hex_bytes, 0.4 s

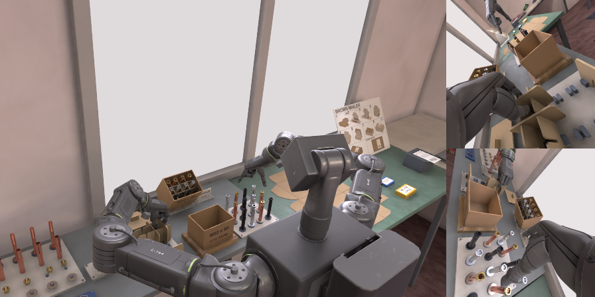R 167 781 1230, 0 100 0, -99 0 13, 60, tips 13 -11 103, 13 88 104, 5 37 62, -9 34 56, -18 33 50. L -149 869 1065, 6 100 6, -72 8 -69, 4, tips 12 -27 104, 13 -52 105, 6 -37 61, -8 -34 55, -18 -33 49. Base. Camera 952, 4 46 88, 100 -8 0

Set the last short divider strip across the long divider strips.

8008008008008008004108008008008008008008008008008008008008008008007FF7EF7017FE7FF7F2F268008008008008008008008008008008008007F87FE80C800800800
